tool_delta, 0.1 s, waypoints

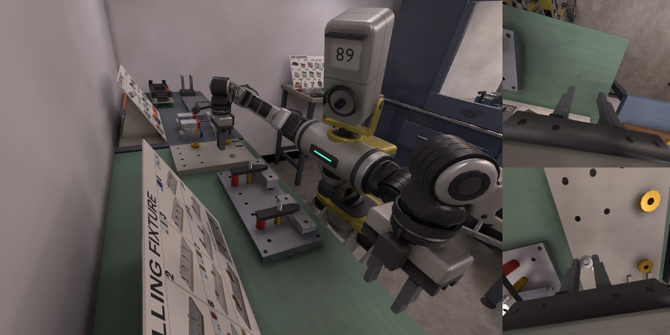R -89 386 826, 0 100 -1, -38 1 92, 23. L 222 330 228, 0 100 0, 39 0 -92, 42. Base. Camera 449, 3 50 87, 100 -6 0

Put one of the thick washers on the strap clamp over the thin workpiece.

R492425454499500500486 L500500500500500500500 B500500500
